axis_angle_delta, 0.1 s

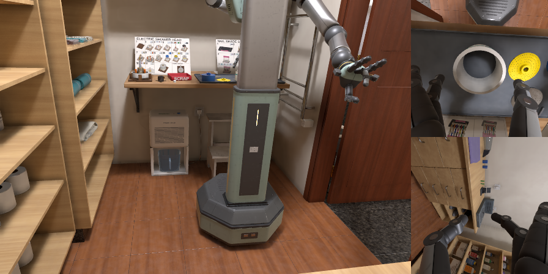R -694 -151 1045, -92 25 -30, -32 -6 95, 44, tips 0 -31 145, 23 102 129, 0 30 147, -23 102 129. L 476 -94 968, -1 0 -100, 0 100 0, 126, tips 0 75 145, 23 -102 129, 0 -74 147, -23 -103 129. Base. Camera -1508 470 1220, 92 -14 -37, -14 -99 4

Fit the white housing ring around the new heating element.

right position: 0.0 -0.1 0.0; gripper: 4.4; thumb: 0.0 -0.1 0.0; index: 0.0 0.0 0.0; middle: 0.0 0.0 -0.1; ring: 0.0 -0.1 0.1
left position: 0.0 0.0 -0.4; rotation: 0.88 0.07 -0.48 0.1; thumb: 0.0 -0.1 0.0; index: 0.0 0.0 0.0; middle: 0.0 0.1 0.0; ring: 0.0 0.0 0.0
base: 0.0 0.0 0.0
